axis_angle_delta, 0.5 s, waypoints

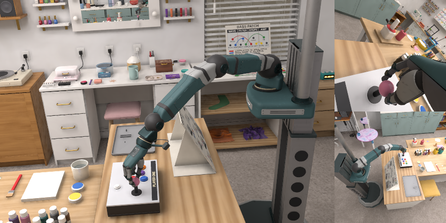R 629 518 116, 0 0 -100, 75 66 0, 8, tips 1 31 125, 30 64 125, 7 44 69. Base. Camera 365 1611 899, 11 -91 -41, -99 -9 -5

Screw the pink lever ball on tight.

position: 0.0 -0.1 0.1; rotation: -0.91 0.23 -0.34 0.3; gripper: 1.5; thumb: -0.1 -0.6 0.0; index: 0.0 0.6 0.0; middle: 0.0 0.0 -0.1
base: 0.0 0.0 0.0
